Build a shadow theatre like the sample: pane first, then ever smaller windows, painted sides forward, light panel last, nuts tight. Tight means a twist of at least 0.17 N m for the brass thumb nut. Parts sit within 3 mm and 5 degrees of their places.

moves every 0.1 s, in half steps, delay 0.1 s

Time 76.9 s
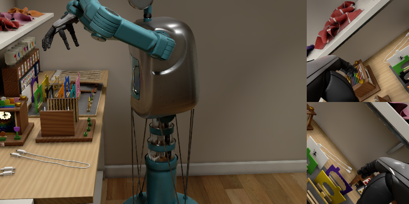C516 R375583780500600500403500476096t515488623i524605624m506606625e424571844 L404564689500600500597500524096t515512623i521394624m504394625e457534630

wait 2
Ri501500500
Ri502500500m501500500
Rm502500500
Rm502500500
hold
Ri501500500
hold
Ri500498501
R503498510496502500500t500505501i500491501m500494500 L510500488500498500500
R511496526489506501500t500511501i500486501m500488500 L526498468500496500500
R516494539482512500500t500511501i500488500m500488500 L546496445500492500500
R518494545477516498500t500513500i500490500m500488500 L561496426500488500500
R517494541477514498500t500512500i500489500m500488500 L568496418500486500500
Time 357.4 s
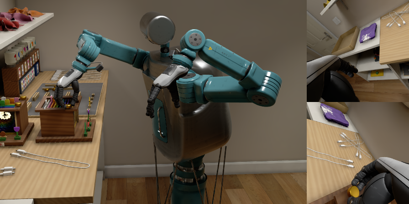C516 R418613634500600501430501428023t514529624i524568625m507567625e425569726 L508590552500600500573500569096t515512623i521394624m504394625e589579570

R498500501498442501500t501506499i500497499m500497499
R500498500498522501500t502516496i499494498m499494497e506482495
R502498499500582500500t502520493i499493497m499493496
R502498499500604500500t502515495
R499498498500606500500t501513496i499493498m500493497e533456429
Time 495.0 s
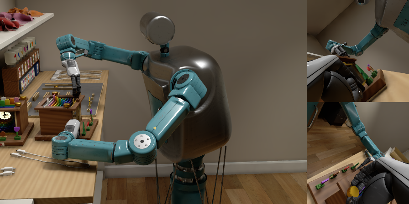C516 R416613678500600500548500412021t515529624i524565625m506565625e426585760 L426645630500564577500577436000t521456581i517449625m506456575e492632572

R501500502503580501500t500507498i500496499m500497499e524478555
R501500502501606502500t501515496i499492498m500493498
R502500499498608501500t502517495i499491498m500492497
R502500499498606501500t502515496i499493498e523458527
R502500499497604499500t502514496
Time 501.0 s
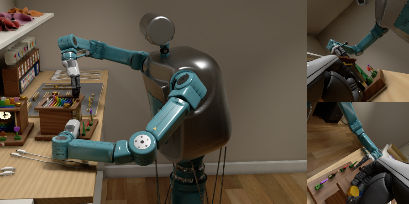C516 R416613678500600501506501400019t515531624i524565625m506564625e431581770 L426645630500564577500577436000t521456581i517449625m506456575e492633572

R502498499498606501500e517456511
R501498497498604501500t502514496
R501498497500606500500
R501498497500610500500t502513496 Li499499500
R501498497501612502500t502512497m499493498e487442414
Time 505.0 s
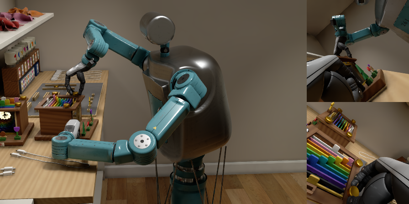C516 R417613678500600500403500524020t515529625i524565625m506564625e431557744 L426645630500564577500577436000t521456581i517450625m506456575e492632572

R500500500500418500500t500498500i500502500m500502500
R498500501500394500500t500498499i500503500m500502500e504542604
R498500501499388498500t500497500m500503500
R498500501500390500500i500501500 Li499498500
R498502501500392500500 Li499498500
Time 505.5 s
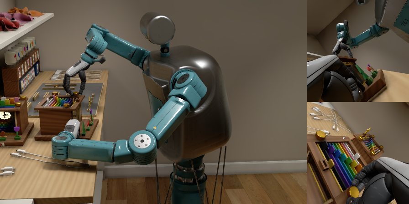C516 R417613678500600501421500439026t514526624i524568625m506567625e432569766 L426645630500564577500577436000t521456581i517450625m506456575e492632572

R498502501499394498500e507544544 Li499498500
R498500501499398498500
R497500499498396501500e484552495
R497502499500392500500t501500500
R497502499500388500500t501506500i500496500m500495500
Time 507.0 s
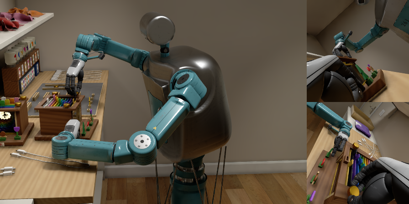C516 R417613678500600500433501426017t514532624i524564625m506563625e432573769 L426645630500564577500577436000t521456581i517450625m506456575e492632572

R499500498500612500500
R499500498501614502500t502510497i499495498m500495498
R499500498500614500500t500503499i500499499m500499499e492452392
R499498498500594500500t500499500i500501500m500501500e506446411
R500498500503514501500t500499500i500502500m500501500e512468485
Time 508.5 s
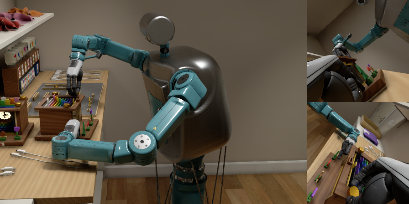C516 R417613678500600500457501410020t515530624i524564626m507565625e433574771 L426644630500564577500577436000t521456581i517450625m506456575e492632572

R500500500500604500500t502520493i498492497m499489496
R499500498500608500500m499489496e492444437
R499498498501612502500i499492498 Li500499500
R499498498501614502500
R497498499500614500500t504517495e496454392
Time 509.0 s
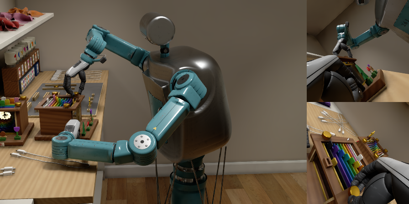C516 R417613678501600500403501476016t512532623i524564625m506564625e431562754 L426645630500563577500577437000t521456581i517449625m506456575e492633572

R499498498499588503500t506516495i498493498
R499498498501546502500t507515495i498494498m500492496
Rt509513496m500493497
Rt509512497m500495498
Ri499494498m500496499
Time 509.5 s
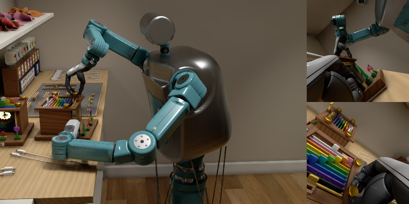C516 R417613678500600501404500527015t511532623i524564625m506561624e430557743 L426645630500564577500577436000t521456581i517450625m506456575e492632572

R500498496500492500500t504506498i499497499m500498499 Li499499500
R501496497499482498500t499500500i500499500m500500499
R499496498497460499500t500499500i500501500m500501500
R499498498497432499500t500499500i500501500m500501500
R499498498499412498500t500499500i500502500m500502500e504530583
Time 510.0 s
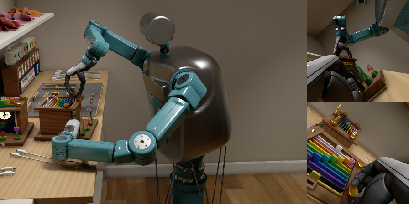C516 R417613678500600500400500506019t510530624i524565625m506563625e430560751 L426645630500564577500577436000t521456581i517450625m506456575e492632572

R500500500499406498500t500499500i500502500
R500500500500406500500t500498500i500501500
R498502501500408500500i500499500
R498502501500408500500t500499500
R498500501500406500500m500500499e504538538
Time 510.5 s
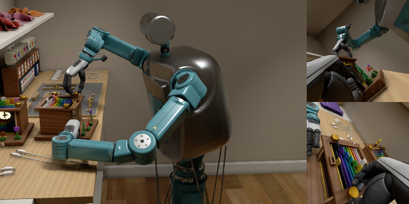C516 R417613678500600500429500429023t510528624i524567625m506565625e433572769 L426645630500564577500577436000t521456581i517450625m506456575e492632572

R498500501498426501500 Li499498500
R497500499498464501500 Li499498500
R500500500500490500500t501499500m500501501
R500500500t502499500i500501500
Rt505504501i500496500m500498501
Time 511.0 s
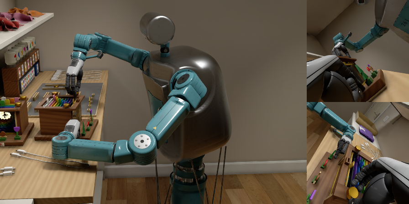C516 R417613678500600500465500406023t511528624i524566625m506566625e433575772 L426645630500564577500577436000t521456581i517449625m506456575e492632572

Rt504504501m500496501
hold
Rt501501500i499500500m501500500
Rt502512496i499495498m500496497
Rt503522493i498490497m500491496
R500502500500508500500t503524491i498489496m499490495
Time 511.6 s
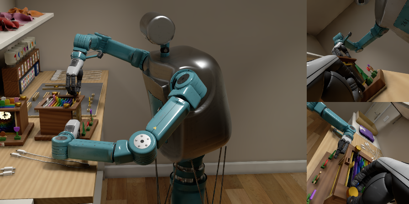C516 R417613678500600500465500406017t514531624i524563625m506563625e433575772 L426645630500564577500577436000t521456581i517449625m506456575e492632572

R500504500500520500500t503525491i498488496m499489496
R500506500500538500500 Li500499499
R499504498502558499500t503523491e501470484
R499504498502572499500
R500504500500580500500t507522492i498490497
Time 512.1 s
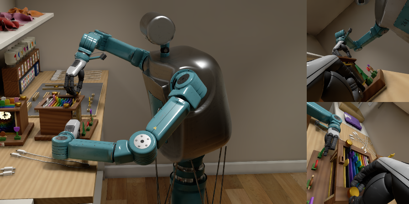C516 R417613678500600500431500428015t509532623i524561624m506564625e433570769 L426645630500564577500577436000t521456581i517449625m506456575e492632572

R498504501500584500500t509521493i498492497
R500504500500586500500t511519494e491456430 Li500499499
R498502501503568501500t512518494i497491497m500490495 Li500499499
R501500497501534502500t512517495m500492496 Li500499499
R501502497t513516495m500494497
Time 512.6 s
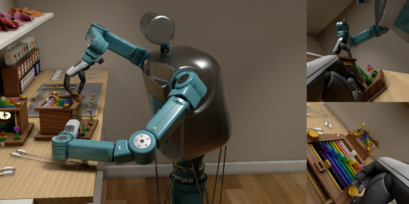C516 R417613678500600500402500480013t508534623i524563625m505560624e431562756 L426645630500564577500577436000t521456581i517450625m506456575e492632572

Rm500495498
hold
Ri498488496m500498499
hold
R500500496500492500500t506508498i499494498m500499500
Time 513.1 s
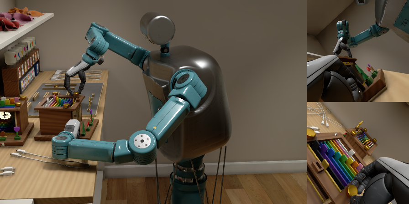C516 R417613678500600500402500480012t510534623i524564625m505558623e431562756 L426644630499564577500577436000t521456581i517450625m506456575e492632572

R500496496500476500500t499500500i499500500m500500501 Li499497500
R500496496499456498500t500499500i500501500m500501500 Li499497500
R500498496499438498500t500498500i500501500m500502500 Li499497500
R499498498500426500500t501498500i500501500m500503500e510532554 Li499497500
R499500498500420500500t500498500i500502500m500503500 Li499497500
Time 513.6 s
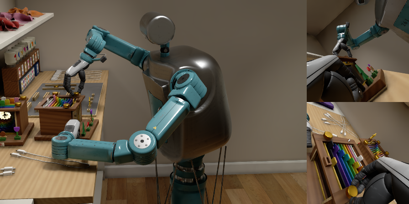C516 R417613678500600501420501441018t509531623i524566625m505561624e433568766 L426645630500564577500577436000t521456581i517450625m506456575e492632572

R500500500500420500500i500502500 Li499497500
R498500501497422499500m500502499 Li499497500
R498500501498438501500t506504501i500495500m501503501 Li499497500
R500500500t506503501m501503502 Li499497500
R502502499500498500500t505503501i500495500m501504502 Li499497500
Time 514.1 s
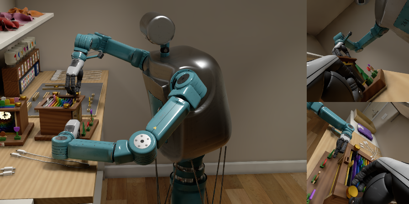C516 R417613678500600500464500407020t513531624i524566626m506566624e433575772 L426645630500564577500577436000t521456581i517450625m506456575e492632572

R502506499500518500500t502505499i499497499m500499500 Li499497500
R502506499502540499500t503518494i499492497m500493497e504476495 Li499497500
R501504497502562499500t504529488i498487495m499487495 Li499497500
R500502496500576500500t505530487i498485495m499488495 Li499497500
R498502496500582500500t508530487i497485495m500488495 Li499497500
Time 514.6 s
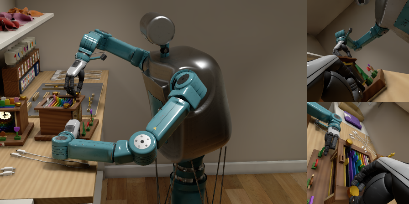C516 R417613678501600500424501435013t507535623i525563625m505563624e433570768 L426645630500564577500577436000t521456581i517450625m506456575e492632572

R498500496500578500500i497485495 Li499497500
R497498495501572502500t513527489 Li499497500
R499498494501568502500t515525490m499490496e494462436 Li499497500
R499496494499566503500t516523491i497487496m499492497 Li499497500
R499496494499546503500t510511497i498494498m500497499 Li499497500
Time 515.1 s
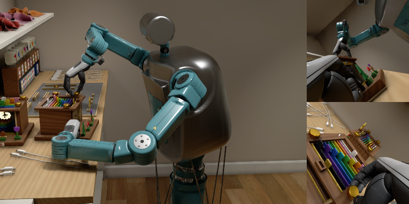C516 R417614678500600500400500491004t504540621i524561625m506556621e431561754 L426645630500564577500577436000t521456581i517449625m506456575e492632572

R501496493500512500500t500498501i500501500m501504501 Li499497500
R499496494500486500500t500496501m501505502 Li499497500
R498496496500470500500t501496501i501502500m500505501
R500496500500464500500t502497500i500502500m500504500
R499496503500462500500t502497500i500503500m500504500
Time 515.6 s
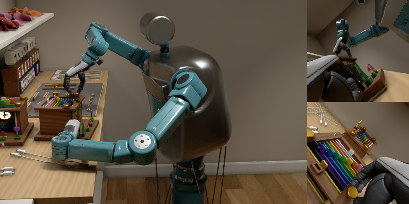C516 R417613677500600500403500477014t503534622i525564625m507563623e431562756 L426645630499564577500577436000t521456581i517449625m506456575e492632572

R499496503500454500500t501497500i500503500m500504500e509514545
R499498503500440500500t501497500m500501500
R498500501500428500500t505495501m500500501 Li500498500
R498502501499424498500t508495502m500501502 Li500499500
R498500501499424498500t508496502i499501500
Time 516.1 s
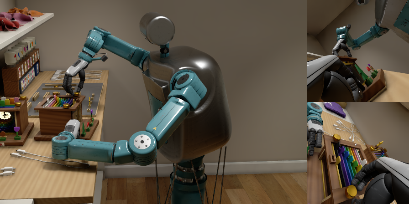C516 R417613678500600500431500428022t508529623i525567625m507566624e433570769 L426645630500564577500577436000t521456581i517449625m506456575e492633572

R498500501500424500500m500502501
R500500500500442500500t504504501m500496501e499518512
R500502500500472500500i500501500
R502502499500498500500t502505500m500495500
R502506499500518500500t501505500 Li499499500
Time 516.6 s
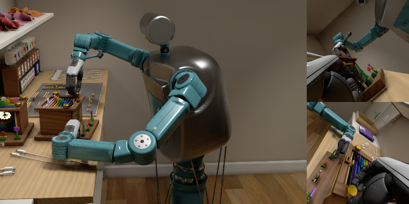C516 R417613678500600500463500407020t515531624i524569625m507563626e433574772 L426645630500564577500577436000t521456581i517449625m506456575e492632572

R502506499500540500500t501507498i500497500m499496498
R502504499500562500500t502514496i499493499m499493497
R501500497501576502500t503519493i499490498m499490496
R500500496501582502500t504521491i499490497m500489495e493454452
R499498494500578500500t506523491i498490497
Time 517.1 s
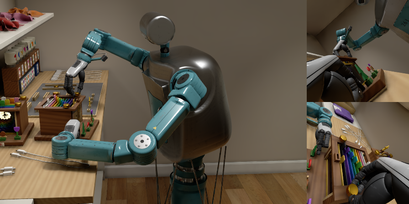C516 R417614678500600500420501441012t511535623i524565625m506558624e433568766 L426645630500564577500577436000t521456581i517450625m506456575e492632572

R498496492500572500500t508524490i498489496 Li500499500
R498496492499568503500t510524490
R498496492499564503500t511522491m499496499e497466434
R497496490499546503500t506510497i499495499m500499500e501472450
R498494492498514501500t501497501i500501501m500502501 Li499497500
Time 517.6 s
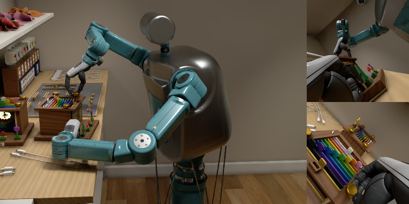C516 R417614678500600500400500495004t506540621i523563624m506554622e431560752 L426644630499564577500577436000t521456581i517451625m506456575e492632572

R497494495500486500500t502496501i500502500m501503500 Li499497500
R498494496500470500500t503495501i500503500m500504500 Li499497500
R499494498500464500500i500503500m500504501 Li499497500
R498496501500462500500t502497500i500504500m500504500 Li499497500
R499498503500470500500t502497500i500502500m500504500
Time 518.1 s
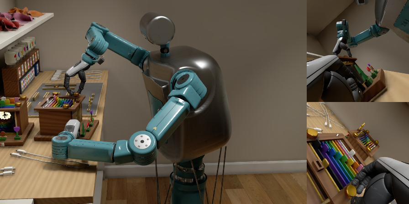C516 R417613677500600500405500470015t508533622i524567624m506559622e431563758 L426644630499564577500577436000t521456581i517450625m506456575e492632572

R498498501500484500500t501497500i500499500m500502500 Li499497500
Rt502496501m500504501 Li499497500
Rt504496501m500505502 Li499497500
Rt504496502i500500501m500506503
Rt504497501i500501501
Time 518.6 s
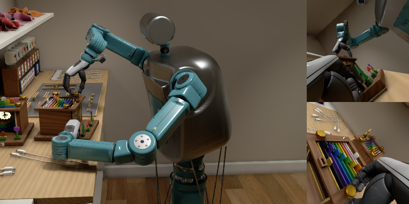C516 R417613678500600500407500463023t512528623i524567625m506565624e432564760 L426645630500564577500577436000t521456581i517450625m506456575e492632572

R500502500m500503501
Rt502499500i500501500
R499504503
R498502501
hold
hold
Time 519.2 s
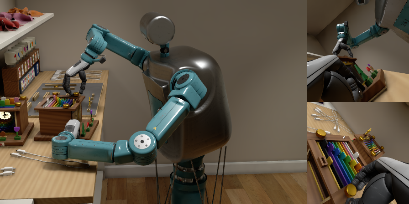C516 R417613678500600500407500463027t515526624i524568625m506568625e432564760 L426645630500564577500577436000t521456581i517449625m506456575e492632572

R500500500t500496500i500503500m500503500
hold
hold
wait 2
R502502495
R504504491
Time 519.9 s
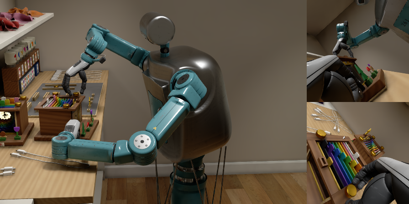C516 R417613678500600500407500463034t515522624i524571625m506571625e432564760 L426645630500564577500577436000t521456581i517449625m506456575e492632572

R503502492
hold
R500500500 Li500499500
hold
R500500500500498500500t500503500i500498500m500497500
R498500501500484500500i500499500m500499500
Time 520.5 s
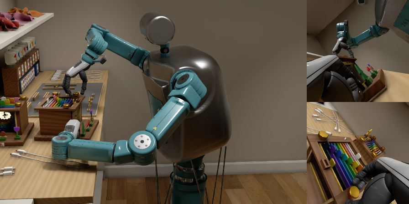C516 R418613676500600500407500463033t515523624i524571625m506571625e431564759 L426645630500564577500577436000t521456581i517449625m506456575e492632572

R498498501500466500500t501511498i500495499m500495498e506512529 Li500499499
R500498500500440500500t500501500i500499500m500499500 Li500499499
R500500500499418498500t501507498i500496499m500496499 Li500499499
R498502501499408498500t501512497i499494499m500493499 Li500499499
R497500499498412501500t501515496i499492498m500492497e501536529
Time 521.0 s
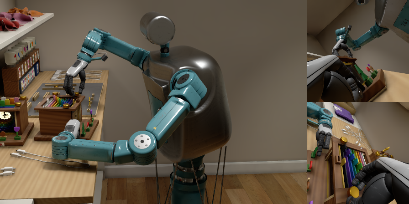C516 R418613677501600501443501418019t516531623i523566624m506565624e433572769 L426645630500564577500577436000t521456581i517449625m506456575e492632572

R499498498498444501500t502521493i499490497m499490496 Li500499499
R501500497498482501500t501525490i499489496m499489495 Li500499499
R501502497500510500500t500526489i499488496m500487495 Li500499499
R499504498500528500500i498489497m500487495
R501504497502552499500
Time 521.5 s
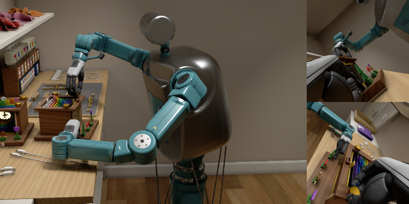C516 R418613677500600499452500412015t517533623i524562624m506564624e433574771 L426645630500564577500577436000t521456581i517450625m506456575e492632572

R501504497502572499500t500526489e499462471
R500504496501580502500
R498504496501582502500
R496504497501578502500t508526489m500484493
R496502500501572502500e496462439
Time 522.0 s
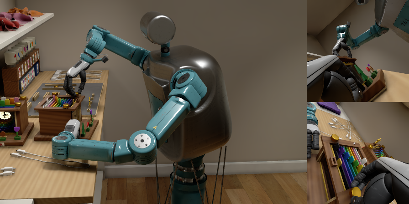C516 R418613675500600499407500463014t507534622i523559623m506567625e431564760 L426645630500564577500577436000t521456581i517449625m506456575e492632572

R494502501501568502500t514525490i499493498m499482492
R495502503503562501500t508519494i499496499m499486495
R496500506503532501500t498506498i500501500m500495498 Li500500499
R498500510503500501500t491493501i501505501m500501500 Li500501499
R499500512501480502500t491491501i501506501m500502500 Li500501499
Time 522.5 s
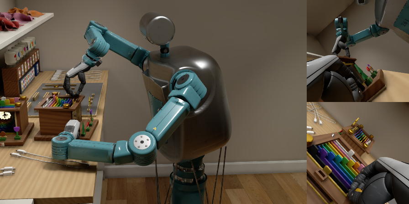C516 R418613675500600500400500490010t518538622i523557623m506568625e431560750 L426645630500563577500577437000t521456581i517448626m506456575e492632572

R497500511500470500500t491493501m500502500 Li500501499
R497498508500464500500t492497500i500503501m500502500e506512542 Li500501499
R496498506501466502500i500502500 Li500501499
R497498504501478502500t496499499i500502500m500499500 Li500501499
hold
